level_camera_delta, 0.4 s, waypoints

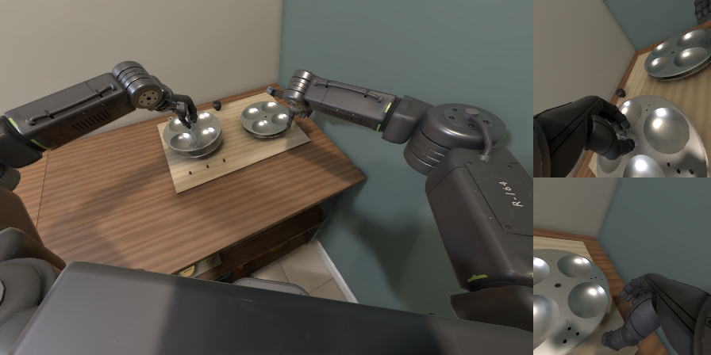R 92 434 524, -15 98 9, 50 0 87, 60, tips 13 3 104, 18 75 105, 3 76 105, -10 76 102, -23 76 91. L -237 403 472, 0 100 0, -18 0 -98, 17, tips 13 -25 104, 20 -53 105, 5 -55 105, -9 -36 47, -18 -35 43. Base. Camera 500, 0 83 55, 100 0 0

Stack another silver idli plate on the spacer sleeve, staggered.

R500500499500500500501t500500500i500499500m500500500r500500500l500502499 L521450521500503497539t500521500i500478500m501480500r500501506l500502505 B500500500
